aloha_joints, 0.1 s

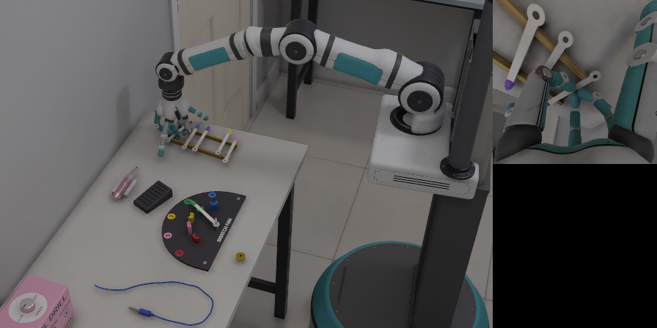R joints 0 68 48 0 64 21, 783 -2 814, 0 0 -100, 93 -36 0, 9, tips 0 -12 133, 111 -36 131, 7 10 133, -7 11 133, -111 -36 131. Torso joints 648. Base. Camera 118 1764 2300, 18 -74 -65, -97 -24 0
[0.006, 1.186, 0.843, 0.004, 1.113, 0.362, 0.05, 0.000, -0.012, 0.133, 0.111, -0.036, 0.131, 0.007, 0.010, 0.133, -0.007, 0.011, 0.133, -0.111, -0.036, 0.131, 0.648, 0.000, 0.000, 0.000]

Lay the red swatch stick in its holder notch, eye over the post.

[0.006, 1.186, 0.843, 0.004, 1.112, 0.363, 0.00, 0.000, -0.009, 0.131, 0.105, -0.034, 0.136, 0.005, 0.007, 0.130, -0.006, 0.008, 0.131, -0.105, -0.034, 0.136, 0.648, 0.000, 0.000, 0.000]
